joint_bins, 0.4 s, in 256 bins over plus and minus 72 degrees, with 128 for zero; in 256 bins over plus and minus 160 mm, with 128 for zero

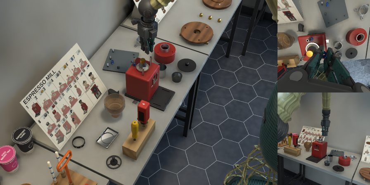R joints 147 15 2 104 -20 -44 46, 734 -323 264, 1 -1 -100, -62 -78 0, 12. Torso joints 643. Base. Camera 485 972 1452, 14 -64 -75, -98 -21 0

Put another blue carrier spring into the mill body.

130 125 127 134 132 132 136 18 128 128 128 128
